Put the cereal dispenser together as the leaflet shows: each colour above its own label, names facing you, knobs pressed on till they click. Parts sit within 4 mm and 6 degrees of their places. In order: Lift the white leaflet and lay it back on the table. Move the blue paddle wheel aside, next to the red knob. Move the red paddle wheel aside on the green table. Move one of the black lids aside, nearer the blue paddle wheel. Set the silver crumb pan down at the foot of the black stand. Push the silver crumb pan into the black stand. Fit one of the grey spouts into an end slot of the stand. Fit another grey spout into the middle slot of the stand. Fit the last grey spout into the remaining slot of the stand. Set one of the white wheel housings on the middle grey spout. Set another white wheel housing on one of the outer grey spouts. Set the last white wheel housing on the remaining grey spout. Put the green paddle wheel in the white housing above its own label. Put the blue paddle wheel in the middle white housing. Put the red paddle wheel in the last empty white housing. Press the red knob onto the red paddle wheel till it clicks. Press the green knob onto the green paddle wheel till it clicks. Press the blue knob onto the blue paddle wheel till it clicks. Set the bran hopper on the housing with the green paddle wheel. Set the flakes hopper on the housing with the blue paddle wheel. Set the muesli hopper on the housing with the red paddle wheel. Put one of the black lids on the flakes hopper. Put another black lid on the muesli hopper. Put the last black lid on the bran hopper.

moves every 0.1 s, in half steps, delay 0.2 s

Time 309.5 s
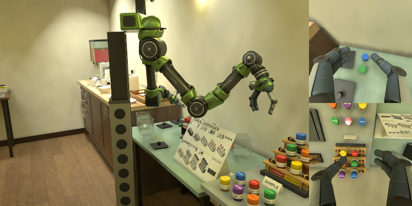C512 R622581568500600501448499585064t500459645i512540646m488540646e553583602 L551640846558559556558517421050t500534646i512467646m488467646e492602745

L492606503
L492608501
L494592500
L494574498
L496556498
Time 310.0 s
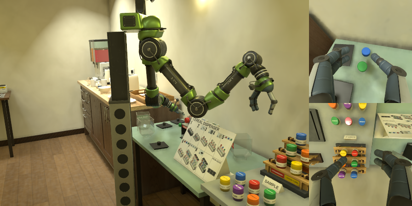C512 R622581568500600501448499585064t500459645i512540646m488540646e553583602 L550661847559559556558517421050t500534646i512467646m488467646e492602747

L496544498
L498528498
hold
L498504500
hold
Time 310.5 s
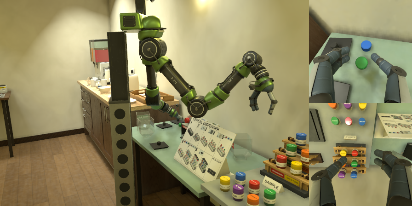C512 R622581568500600501448499585064t500459645i512540646m488540646e553583602 L549667847559559556558517421050t500534646i512467646m488467646e492601750

hold
hold
L500524500500498498500
L500548500502496498500
L500564500
L498564500t500496500i500504500m500504500
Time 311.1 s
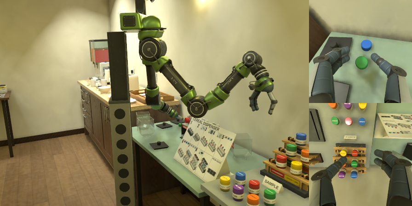C512 R622581568500600501448499585064t500459645i512540646m488540646e553583602 L549672847558558556559517421050t500534646i512467646m488467646e492601751

L498550500t500488500i500512500m500512500
L498532500t500488500i500512500
Lt500492500i500507500m500508500
L498508498t500493497i500504498m500506498
Lt500482492i500511495m500516494
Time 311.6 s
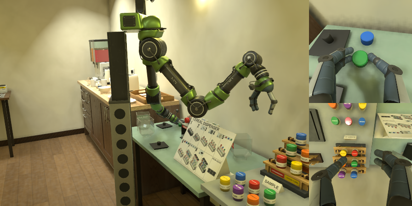C512 R622581568500600501448499585064t500459645i512540646m488540646e553583602 L549679847558558557560517422032t500525646i512478647m488474647e493600756

Lt500472486i500519492m500525490
Lm500527490
Lt500476490i500512496m500532489
Lt500479492i500505499m500535488
Lm500537487
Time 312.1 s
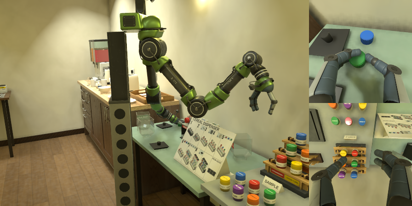C512 R622581567500600501448499585064t500459645i512540646m488540646e553583602 L549680847558558557560517422018t500517642i512496639m488469647e493600756

L498496500m500537486
L498476500500502502500
L500450496502504504500t500480491m500536487
L507428487509514509500
L512418475513522517500
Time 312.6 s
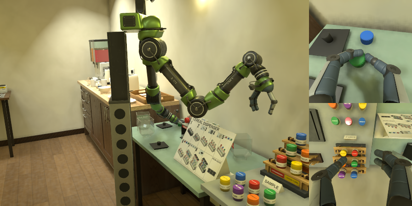C512 R622581568500600501448499585064t500459645i512540646m488540646e553583602 L549676847558559557559518421017t500517643i512498639m488469647e493600754

L519420464520532523500
L523428456522534526500
L526436450522536526500
L528440448522536528500
L530442443522538528500
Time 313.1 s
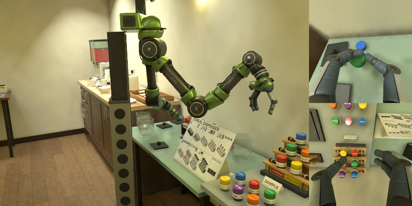C512 R622581568500600501448499585064t500459645i512540646m488540646e553583602 L553663840560560553541534415017t500517643i512498639m488469647e492602745

L533442439522538528500t500481492m500536486
L533444435522538528500
L535444433522536526500
L535446433524536526500
L535446431524536526500
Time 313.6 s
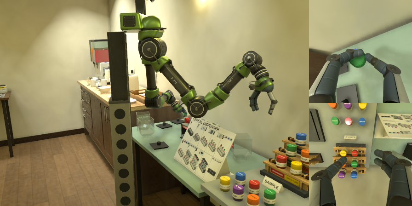C512 R622581568500600501448499585064t500459645i512540646m488540646e553583602 L560651827560565547508553416017t500518643i512498639m488469647e492603737

L534448429524536526500
L534450429522536526500
L534450427522536526500
L534450425524536526500
L534450423524536526500
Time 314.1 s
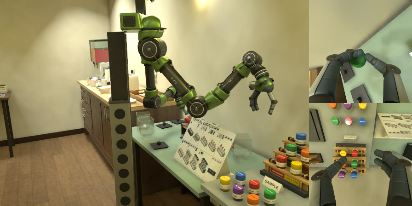C512 R622581567500600501448499585064t500459645i512540646m488540646e553583602 L567642814559568543478565427017t500518643i512498639m488469647e490603732

L532452421526536526500
L530454419526538524500
L527456416526538522500t500482493
L523458414528538520500
L519460410528538520500t500480493i500501500m500538485
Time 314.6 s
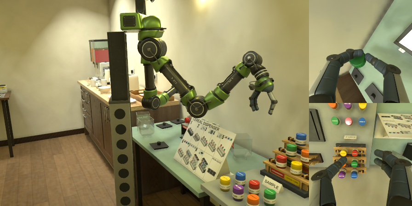C512 R622581567500600501448499585064t500459645i512540646m488540646e553583602 L574633798557571541451570448017t500518643i512498639m488469647e488603730

L514464405529538518500
L510466401529538516500
L504474395529540514500t500478491i500502500
L498478394529540512500
L491484392527542512500
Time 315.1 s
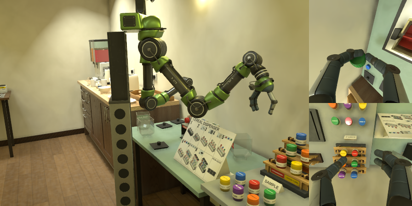C512 R622581567500600501448499585064t500459645i512540646m488540646e553583602 L576627781559570540435571473016t500518644i512499639m488470647e482603727

L485486393525544510500t500479491i500499500
L479490393523544508500t500480492
L476496396521546506500
L472500398521546506500t500481493i500499501m500537486
L470502398519548507500
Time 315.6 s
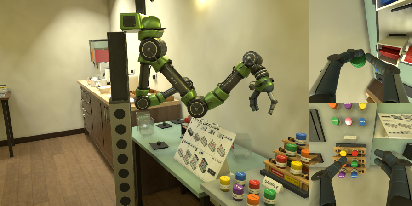C512 R622581567500600501448499585064t500459645i512540646m488540646e553583602 L574625760565568534427568505017t500518644i512499639m488470647e469601728

L470506400516548505500
L470508402514548505500m500535486
L470514406514548503500t500481492i500499500m500534486
L471516408514550505500t500482493i500498501m500532488
L473522410514550503500t500483494
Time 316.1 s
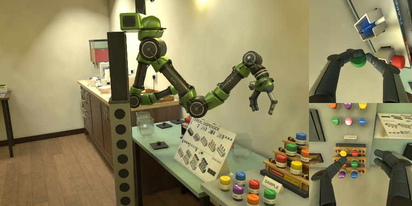C512 R622581567500600501448499585064t500459645i512540646m488540646e553583602 L569626740571567521431563536017t500519645i512498640m488471647e459598735

L475526412512550503500
L479534413512550503500m500533487
L485538415512550503500
L491544416514550505500
L497548416514550505500i500499500m500531488
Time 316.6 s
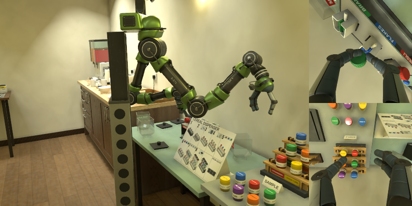C512 R622581567500600501448499585064t500459645i512540646m488540646e553583602 L565631723574568503446557562019t500520645i512497641m488471647e456596746

L506552419516548503500
L512556419518548503500
L522558422520546502500
L530558427520544502500
L536546445518536503500t500482493i500501500m500532488
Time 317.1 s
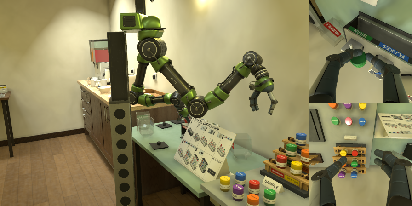C512 R622581567500600501448499585064t500459645i512540646m488540646e553583602 L566641707570570488468547582019t500520645i512496641m488471647e463598750

L535534463514526501500
L527518484
L516508495504508500500
L508502501
hold
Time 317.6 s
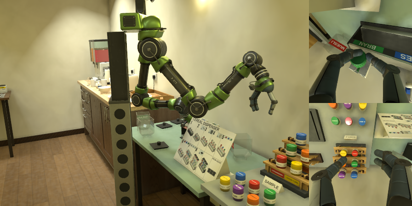C512 R622581567500600501448499585064t500459645i512540646m488540646e553583602 L573648699567572482482539590019t500520645i512497641m488471647e470600746

L502500502
Lt500483494i500499500m500531488
L500498502
hold
L498498502
hold
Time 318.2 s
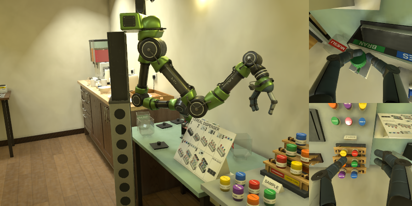C512 R622581567500600501448499585064t500459645i512540646m488540646e553583602 L573648699567572482483539591019t500520645i512496641m488471647e470600745

Lt500482493m500532488
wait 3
L498500502
hold
hold
L500498502500494498500
L502496502500488496500
L510494505500488496500
L517496509
L523498512
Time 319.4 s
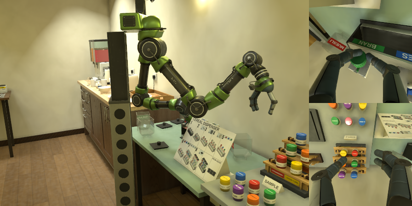C512 R622581567500600501448499585064t500459645i512540646m488540646e553583602 L574648700569571485480539590019t500520645i512496641m488471647e471601745

L525498514500498500500
L525498514
L527498514
L527498516
L533498517t500481492i500502499m500534486
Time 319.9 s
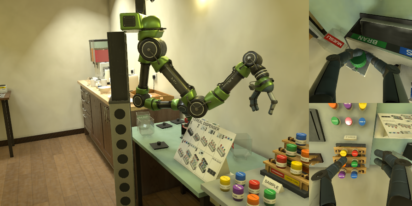C512 R622581567500600501448499585064t500459645i512540646m488540646e553583602 L578648702569571486478539590019t500520645i512496641m488471647e472601742

L533498515t500475487i500503499m500530491
L531498514t500473486i500505498m500531490
Lm500532490
Lm500534489
hold
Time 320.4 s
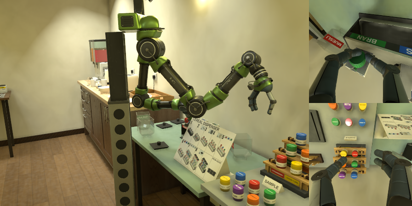C512 R621581567500600502448499585064t500459645i512540646m488540646e553583602 L578648702568572485479539590018t500516643i512494640m488468647e472601741

hold
L514498505
L498500502
L492500499
L490502499
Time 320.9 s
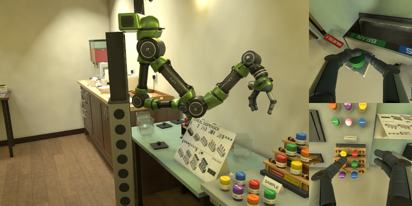C512 R622581567500600502448499585064t500459645i512540646m488540646e553583602 L578648702569571485479539590018t500516643i512495640m488468648e472601742

L490500499
hold
hold
hold
hold
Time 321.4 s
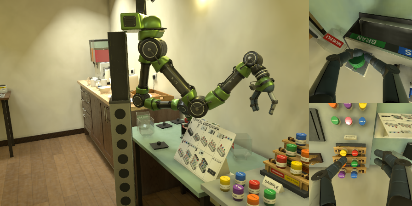C512 R623581567500600501448499585064t500459645i512540646m488540646e553583602 L577648702569571486478539589016t500516643i512497640m488467648e471601743

L498500500500498500500
hold
hold
hold
L502498504
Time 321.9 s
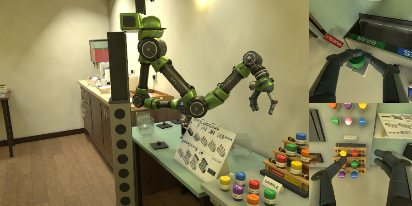C512 R622581567500600501448499585064t500459645i512540646m488540646e553583602 L577648702569571486478539589016t500516643i512497640m488467648e471601743

L504498506t500482491i500502499m500528492
Lt500494498i500501500m500510499
Lt500501500i500499500m500499500
Lt500502500i500498500m500498500
L500500502t500503500i500496500m500498499
Lt500504500i500495501m500497500
